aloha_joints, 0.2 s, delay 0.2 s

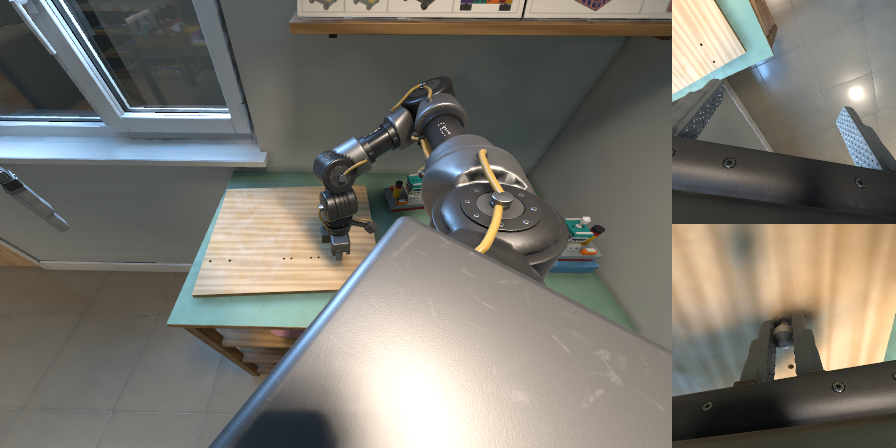R joints 79 63 -110 126 -68 -21 103, 345 -386 37, 0 0 -100, -72 70 0, 17. L joints 147 -5 -143 93 -27 54 -169, 518 57 411, 0 0 -100, 0 100 0, 110. Torso joints 832. Base. Head -52 50. Camera 97 -61 664, 39 -50 -77, -79 -62 0
[2.568, -0.084, -2.500, 1.621, -0.478, 0.948, -2.946, 1.00, 1.384, 1.107, -1.924, 2.194, -1.183, -0.364, 1.800, 0.15, 0.832, 0.000, 0.000, 0.000, -0.908, 0.878]

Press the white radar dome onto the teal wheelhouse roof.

[2.569, -0.083, -2.499, 1.623, -0.478, 0.947, -2.945, 1.00, 1.498, 1.164, -1.881, 2.283, -1.299, -0.265, 1.856, 0.08, 0.833, 0.000, 0.000, 0.000, -0.907, 0.878]
